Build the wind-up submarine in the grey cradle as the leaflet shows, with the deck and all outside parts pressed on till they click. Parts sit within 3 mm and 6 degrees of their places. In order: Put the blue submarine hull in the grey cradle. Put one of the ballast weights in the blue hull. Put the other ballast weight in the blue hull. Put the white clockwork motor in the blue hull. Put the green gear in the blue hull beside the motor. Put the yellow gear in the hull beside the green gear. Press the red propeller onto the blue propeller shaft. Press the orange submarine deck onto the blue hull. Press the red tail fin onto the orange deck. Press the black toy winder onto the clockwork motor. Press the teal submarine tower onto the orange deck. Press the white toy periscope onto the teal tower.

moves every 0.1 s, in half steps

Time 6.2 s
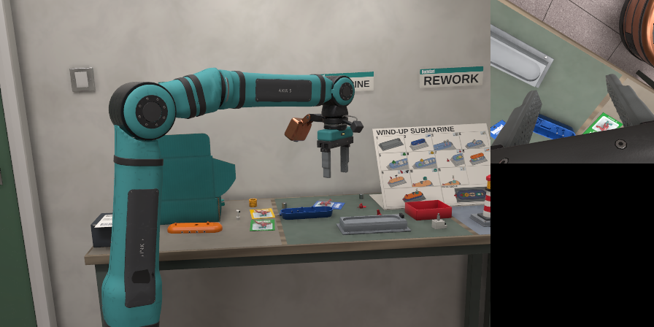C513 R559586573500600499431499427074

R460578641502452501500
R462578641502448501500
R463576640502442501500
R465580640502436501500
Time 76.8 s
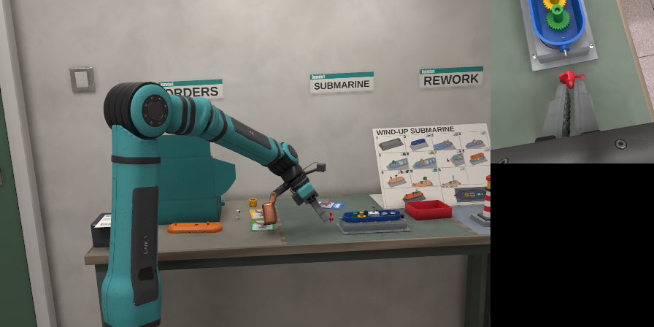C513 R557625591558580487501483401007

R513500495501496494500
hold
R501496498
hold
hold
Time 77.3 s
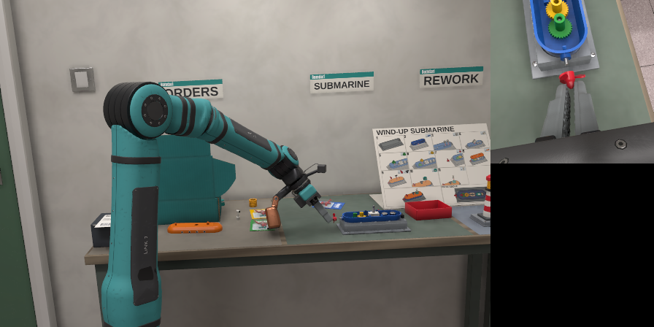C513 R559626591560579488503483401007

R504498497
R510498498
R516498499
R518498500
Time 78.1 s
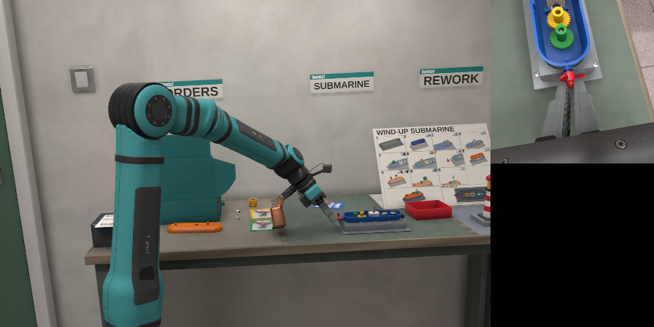C513 R563626591560579488503483401007

R523504498
hold
hold
R507500499
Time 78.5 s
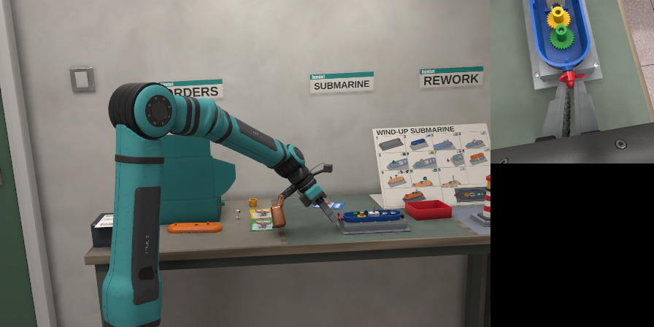C513 R563626591559580488503483401007

R496498500
R489496499
hold
R492496498
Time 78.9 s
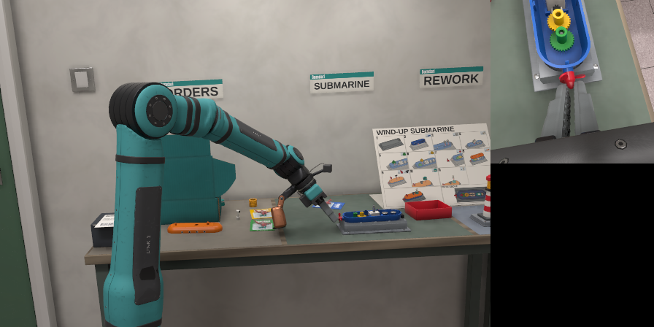C513 R563626591560579488502483401007

hold
hold
hold
hold
R499498497
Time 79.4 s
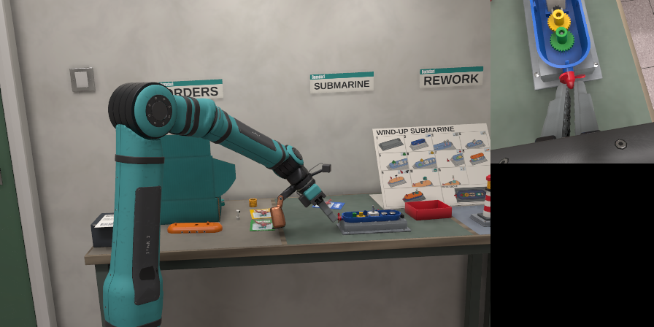C513 R562626591561579488502483401007

R501498498
hold
hold
R499498497500500500511
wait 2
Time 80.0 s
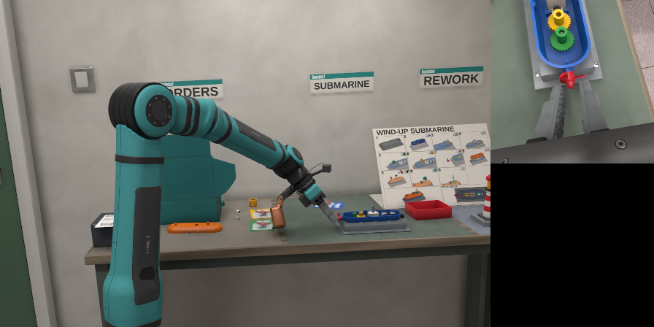C513 R562626591560579488502483401018

hold
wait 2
R486480502
R467464504501500503500
R432456508504504520500
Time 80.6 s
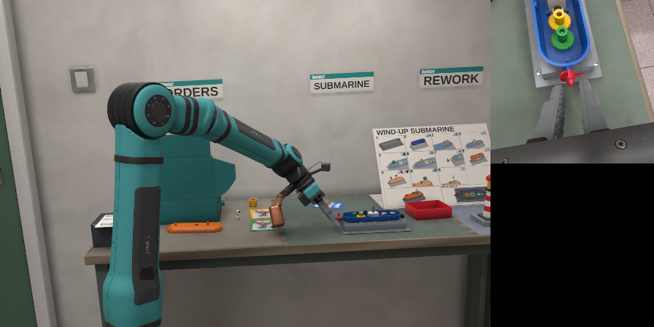C513 R561624591560579488502483401018

R397462507505508540540
R362474512509512562540
R333482517512514574540
R316490520514514579521
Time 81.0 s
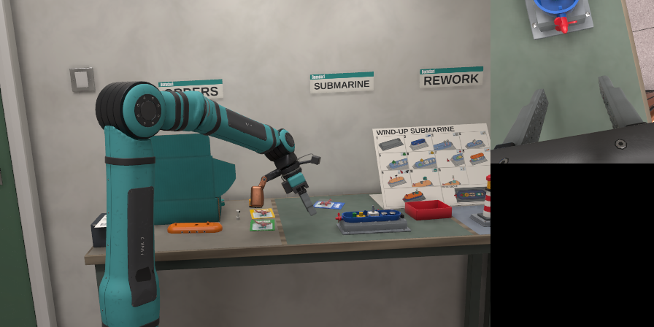C513 R542619593536592489501487401066

R310494523514514579500
R310494523512512572500
R312492524512510563500
R314492523511508552500
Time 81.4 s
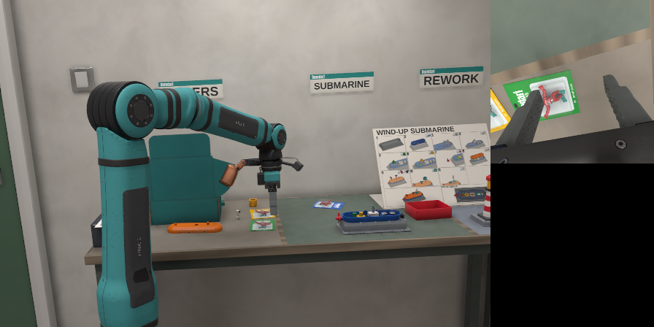C513 R512618597497600494497494400069

R316492524511508543500
R319492523507506532500
R322494522506504525500
R326500522506502520500
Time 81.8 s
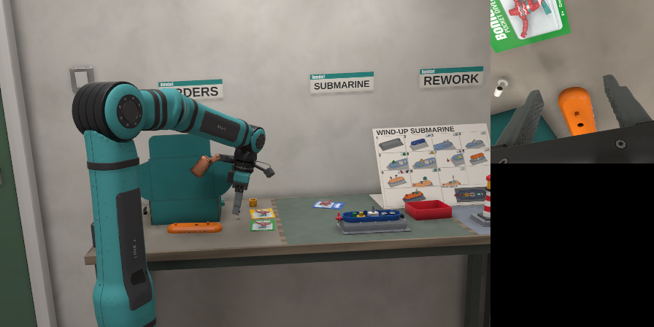C513 R483617601477597499494498400069

R336508520505502518500
R364518518505502518500
R397524511504502515500
R438520506
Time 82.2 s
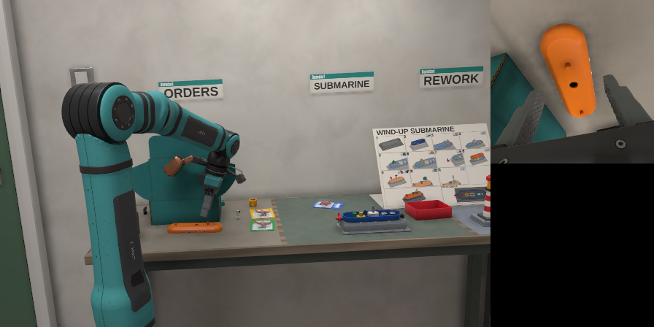C513 R459620605469595502493500400069

hold
hold
R496500498501500503500
hold
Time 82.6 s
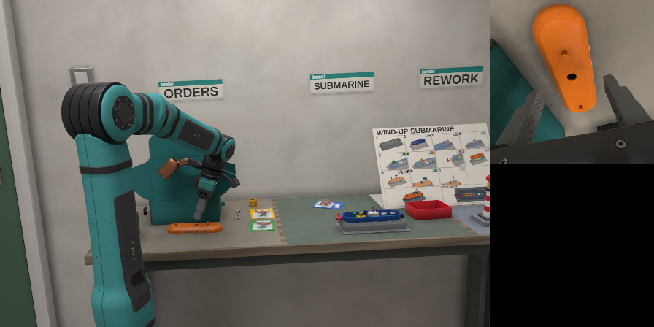C513 R455621605466594502493500400069

hold
hold
R494512499
R489528499
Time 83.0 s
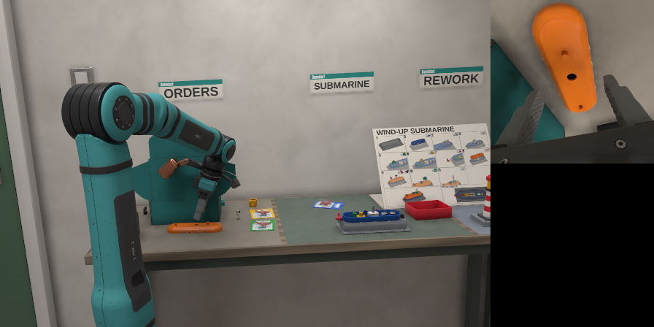C513 R455621605466594503493500400069

R485540499
R484544501
R485542499
R485538499
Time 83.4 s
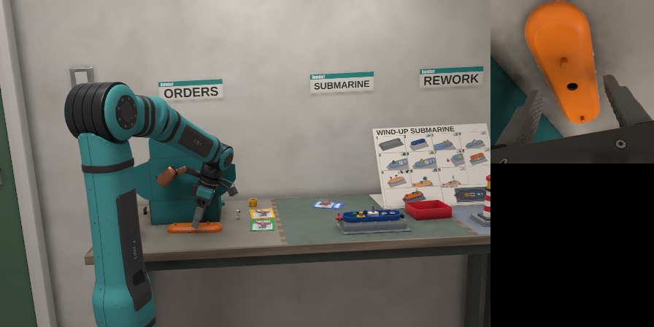C513 R453629605466594503493500400069

R489524499
R494512499
R496502498
hold
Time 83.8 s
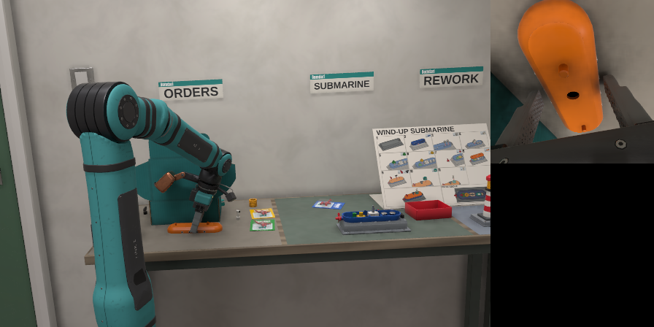C513 R452632606466594503493500400069

hold
hold
R499498497500500500460
R499498497500500500460
R499498497500500500460
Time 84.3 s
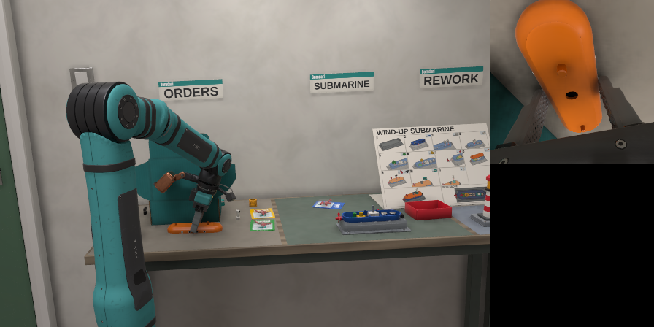C513 R451632606466594503493500400057

R501498498500500500490
R501498498500500500490
R501498498500500500490
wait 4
R502486496
R511474496
R532460493
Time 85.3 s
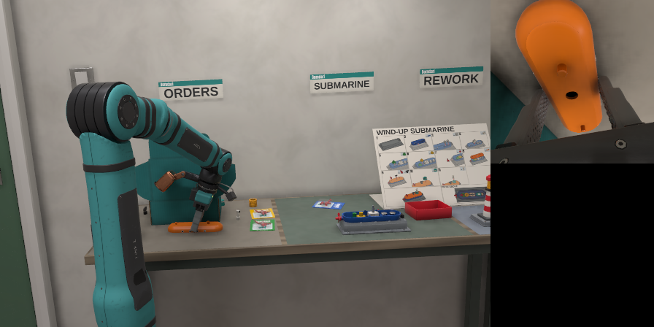C513 R452632605466594502493500400057

R561452489500498500500
R595450485500496500500
R623452483
R644458481501496498500
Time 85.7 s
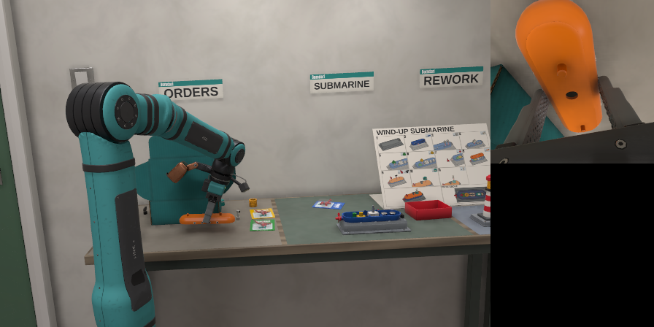C513 R465624604465594502495500400057

R651466480499496497500
R655470480499496497500
R654472482
R656474483
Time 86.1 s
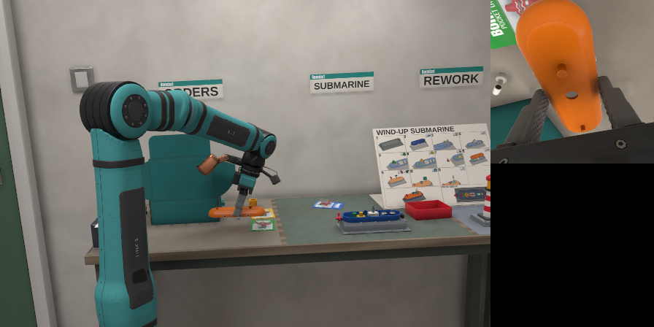C513 R490618601465594502497500400057

R654474482498498499500
R656476483
R655476485
R655476485501498498500
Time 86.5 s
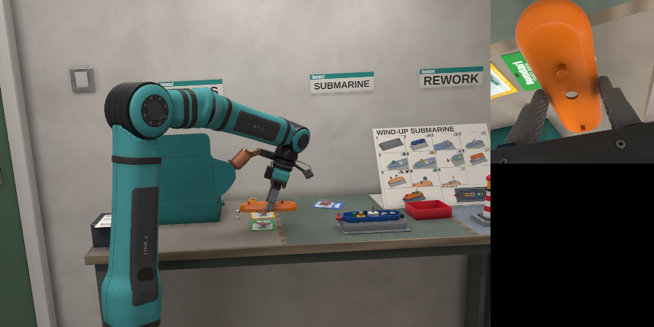C513 R515615598465594501498500400057

R655476485
R655476485501498498500
R655476485
R657478485499498497500
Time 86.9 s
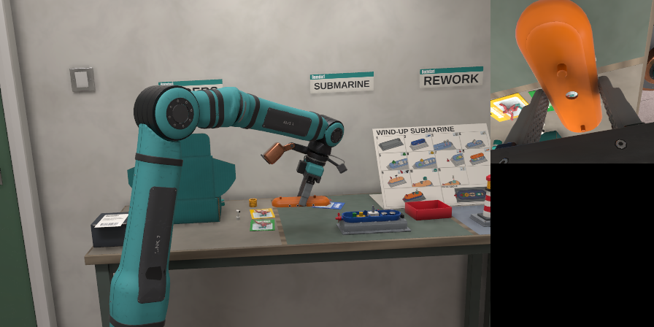C513 R540611596465594501499501400057

R657480485
R657482485
R655484485500498500500
R653490484500496500500
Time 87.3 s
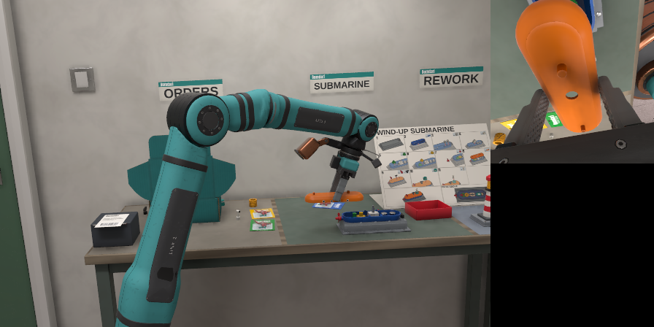C513 R566608594465594501500500400057

R646498485
R623510487
R596522488501498498500
R557536491
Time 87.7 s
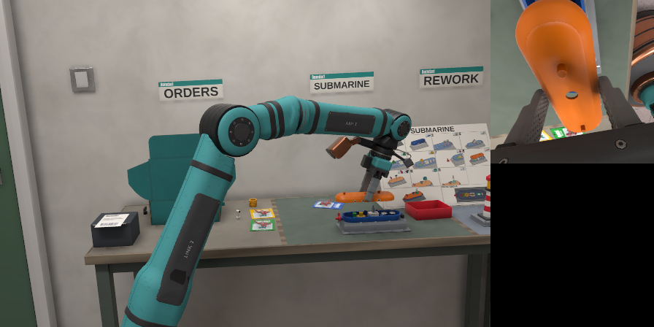C513 R585609592465594500501500400057

R528546493
R508536497
hold
R498504499
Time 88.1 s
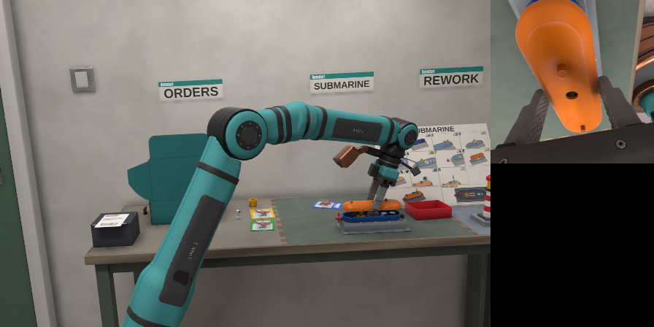C513 R591615592466594500502501400057

hold
hold
R498502499
R497506501497498501500
R497514501
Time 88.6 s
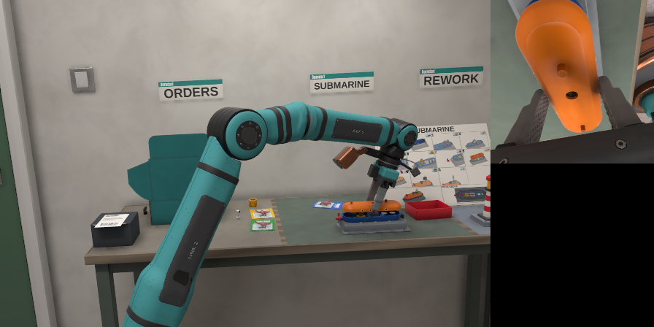C513 R591616592466594500502501400057

R497518501
R496522498500500500500
R495524496
R495526496
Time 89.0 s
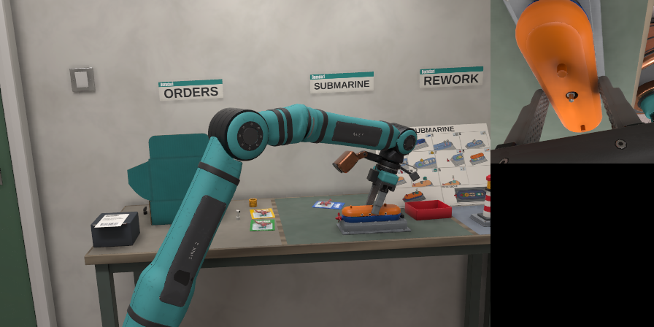C513 R590620592465594499502499400057

R495526497
R495528497
hold
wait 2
R496514498
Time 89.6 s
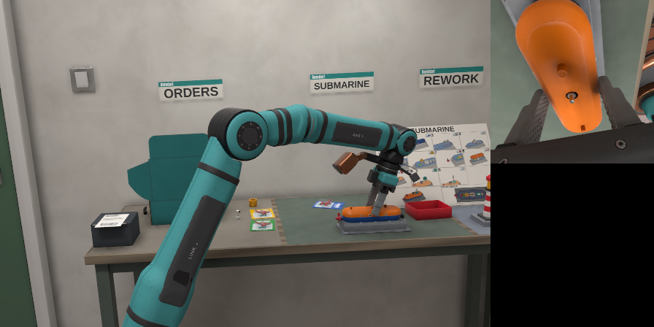C513 R590620592466594499502500400057

R498504499
R498496499
R498492499
R498490499
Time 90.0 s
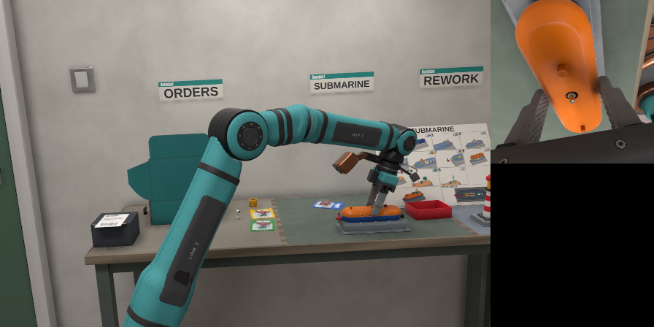C513 R591620592466594498502499400057

hold
hold
hold
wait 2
R499498497
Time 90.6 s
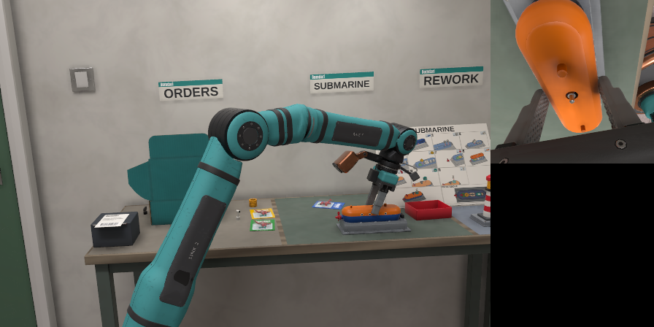C513 R590620592465594499502499400057

R499502497
hold
hold
hold
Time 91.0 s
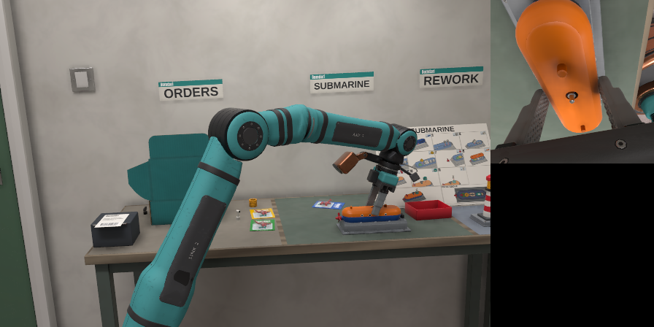C513 R591620592466594499502500400057

R499498497500500500513
hold
hold
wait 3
R505480498
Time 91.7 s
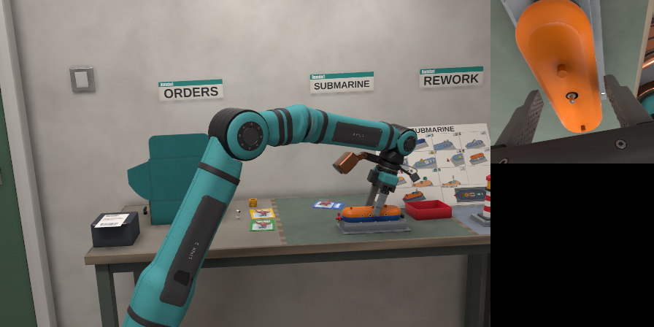C513 R591620592465594499502499400070

R512462499
R516446499
R518442500501504498500
R519446507501522498500
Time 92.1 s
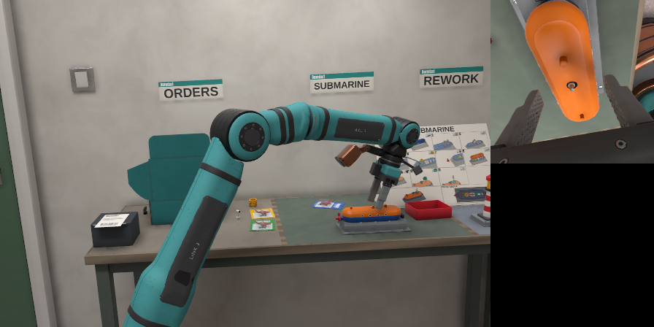C513 R593614592466594499502499400070

R520452518502544496460
R521458530501566494460
R521468541498578490460
R519480544496586489480
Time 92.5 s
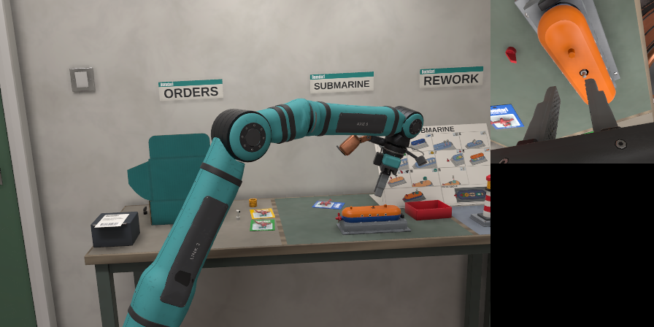C513 R596607596470595508472499404029

R514492546496590489500
R511504543495590491500
R507510537497590492500
R507514532496590494500
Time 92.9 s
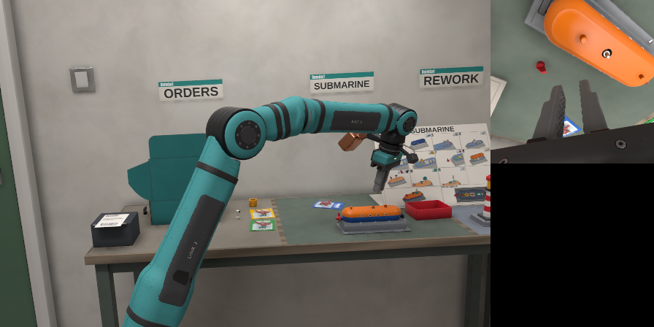C513 R599607603480597517434499425018

R505516527498592495500
R506518525497592496500
R505518522497592496500
R505520522496590498500
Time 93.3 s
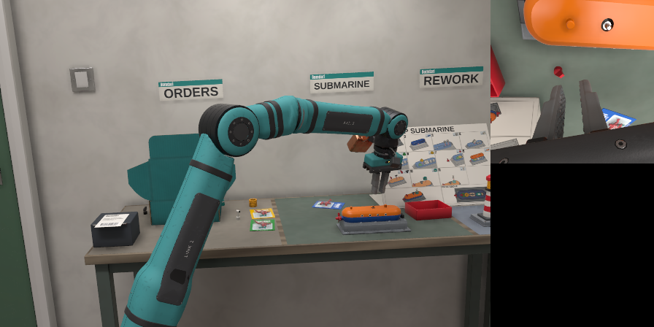C513 R600610608493597522403499474018

R505522522496590498500
R506524520496590498500
R506528520496590500500
R506530520496590500500
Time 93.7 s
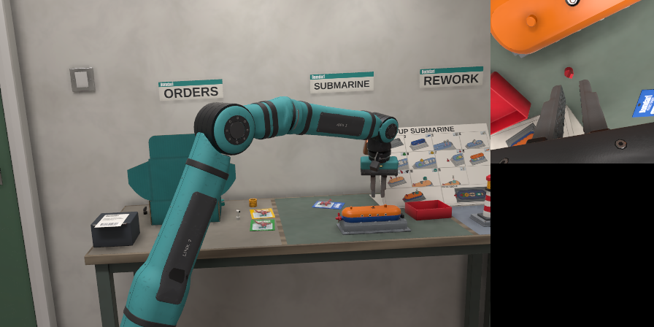C513 R601615612504598519403499525018

R506534520496586500500
R506532516497572501500
R504526511497554501500
R502516505498532499500
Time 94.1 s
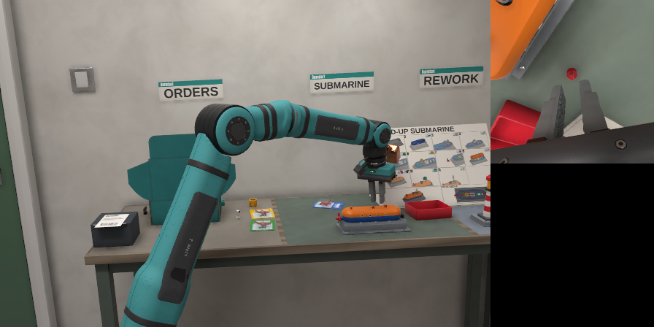C513 R602620615511598514423500563018

hold
hold
hold
hold
R502512501
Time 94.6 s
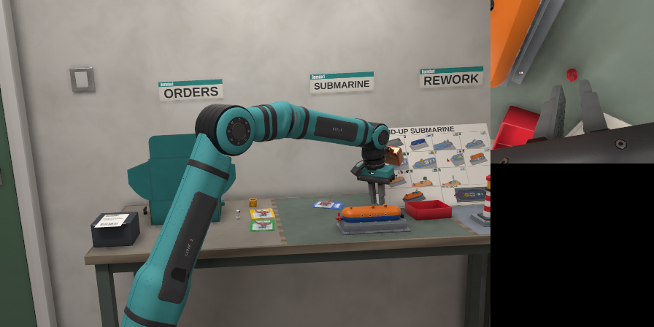C513 R602622616512598512427500568018

R504528502
R505546504
R506550505
R504536502
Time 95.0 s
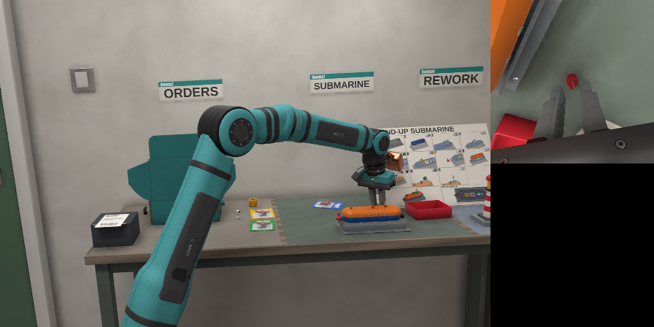C513 R603628617512598512427501568018

R502520501
hold
hold
hold
R499496497502500501482
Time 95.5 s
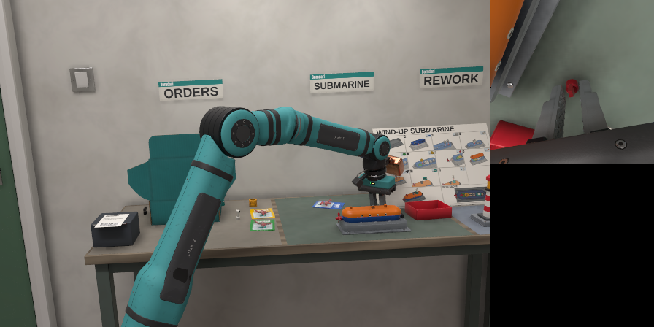C513 R604631617512598512427500568018

hold
hold
hold
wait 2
R497486496
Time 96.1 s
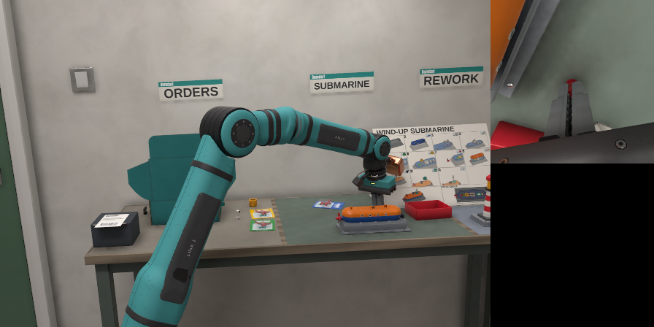C513 R604630617512598513427500568003

R494472493500502500500
R481450484500516500500
R465434470500534500500
R441420452500556500500
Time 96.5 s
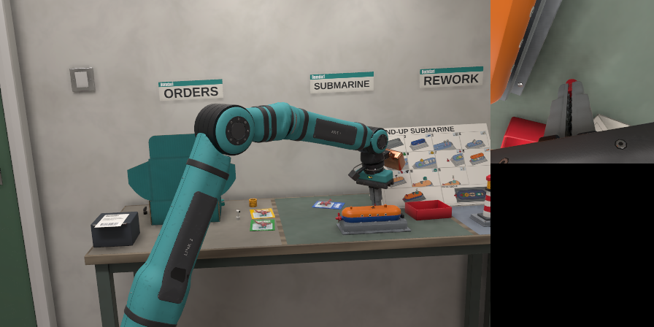C513 R600623614513598512435500576003

R422410435500570500500
R409412422498576499500
R403418415498576499500
R407438416498568499500
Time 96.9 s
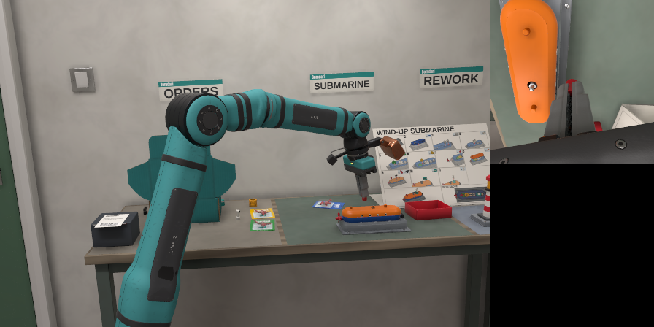C513 R586610602517598505471500596003

R416458425498558499500
R434490438497544501500
R451516453499530502500
R472524469499518502500
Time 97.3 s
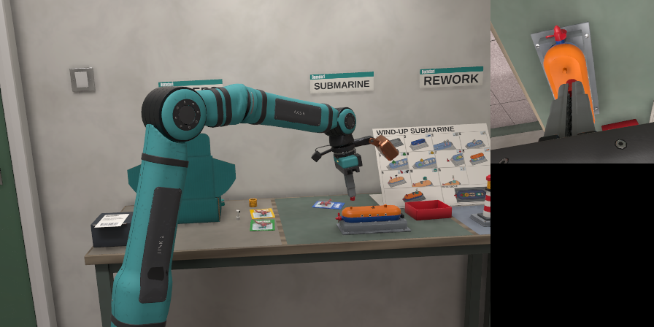C513 R576608593518598501496500600003

R487518485
hold
hold
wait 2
R499500497
